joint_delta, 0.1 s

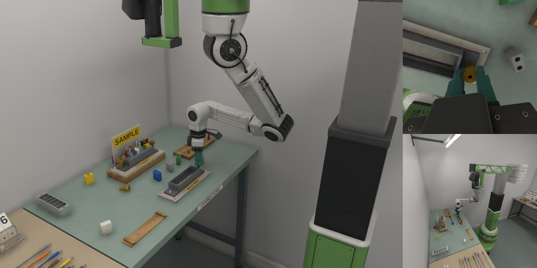R joints 134 38 -120 115 -147 93 146, 536 -169 864, 0 0 -100, 46 -89 0, 24. Torso joints 606. Base. Camera -170 939 1614, 48 -77 -43, -85 -53 -1

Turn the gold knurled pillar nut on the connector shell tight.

R502498500500499501506510 B500500500
